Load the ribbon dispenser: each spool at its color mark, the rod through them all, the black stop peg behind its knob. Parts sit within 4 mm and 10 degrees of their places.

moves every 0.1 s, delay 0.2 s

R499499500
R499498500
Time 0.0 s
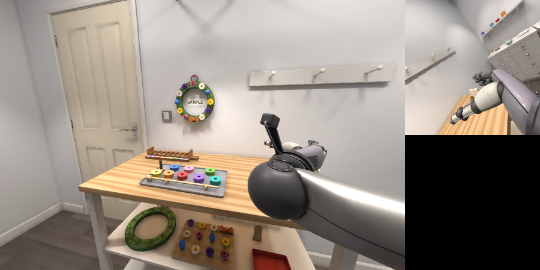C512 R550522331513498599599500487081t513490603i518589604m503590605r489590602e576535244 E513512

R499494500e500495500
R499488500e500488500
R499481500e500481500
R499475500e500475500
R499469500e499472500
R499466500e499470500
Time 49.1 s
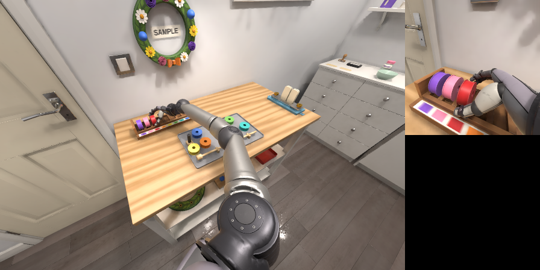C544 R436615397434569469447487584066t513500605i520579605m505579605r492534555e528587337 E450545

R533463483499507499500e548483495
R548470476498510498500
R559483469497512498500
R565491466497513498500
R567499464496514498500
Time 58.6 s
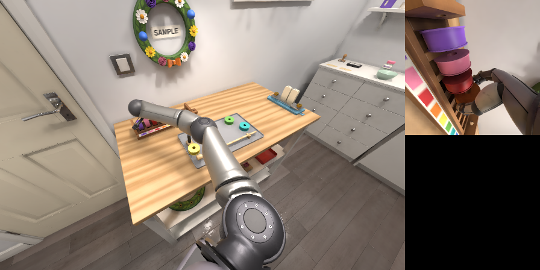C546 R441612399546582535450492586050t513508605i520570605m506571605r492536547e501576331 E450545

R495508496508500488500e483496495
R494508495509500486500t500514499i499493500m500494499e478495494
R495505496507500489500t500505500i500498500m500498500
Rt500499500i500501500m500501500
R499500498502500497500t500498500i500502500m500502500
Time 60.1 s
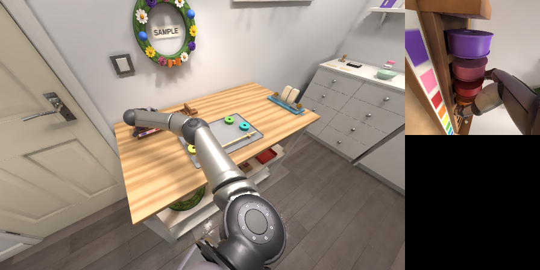C546 R439615398558569542449491585065t513500605i520578605m506578605r492534555e494575329 E450545

R506473494499496500500e514480506
R511464489497492501500
R519465482494486501500
R525471477492482501500
R528481473490478501500
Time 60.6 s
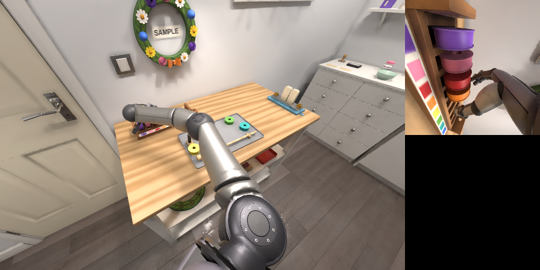C546 R443605395554571545441494581064t513501605i520578605m506578605r492534555e502569331 E450545

R530488471490477501500
R530494470490476501500
R530497469490476501500
R530499469490476501500e561508493
R530500470490476501500e558511490
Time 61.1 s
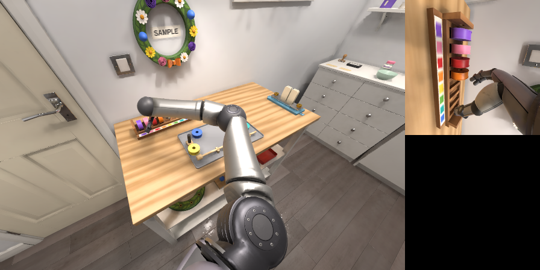C544 R457603388537578551418502558064t513501605i520578605m506578605r492534555e531566338 E450545

R531500471490476502500
R531500471490476502500
R530500471490476502500
R530500471490476501500
R530500472490476501500
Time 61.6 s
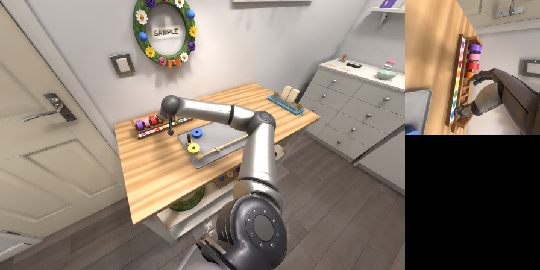C544 R468603377520585549404506528064t513501605i520578605m506578605r492534555e552570333 E450545

R530500472489476501500
R529500473489476501500
R529501473490476502500
R529502473490476502500
R529503473490476502500
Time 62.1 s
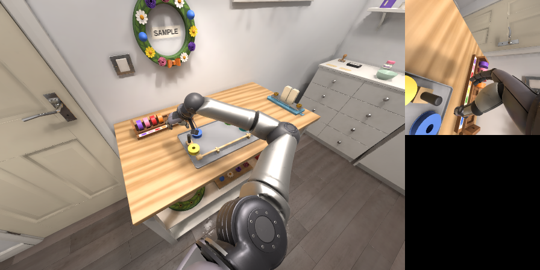C544 R479604367504591541400506496064t513501605i520578605m506578605r492534555e566575325 E450545

R529505473490476502500
R528510473490476501500
R526519475491478501500
R523526478492480501500
R516528485494486501500
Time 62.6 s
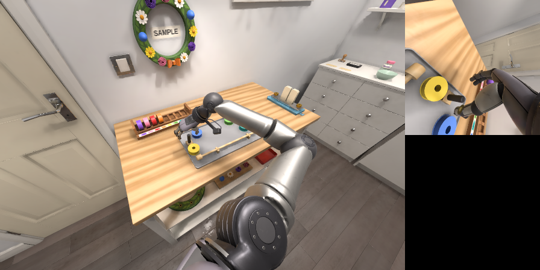C544 R489607358492595530406502467064t513501605i520578605m506578605r492534555e575579318 E450545

R509525491496492500500
R503517496
hold
hold
hold
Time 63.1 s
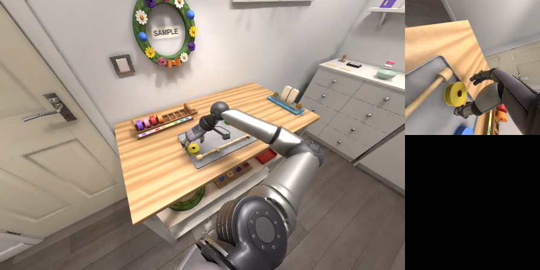C544 R493616354488597523410500456064t513501605i520578605m506578605r492534555e578581314 E450545

hold
hold
hold
R499500500
R498500500
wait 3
R499503500
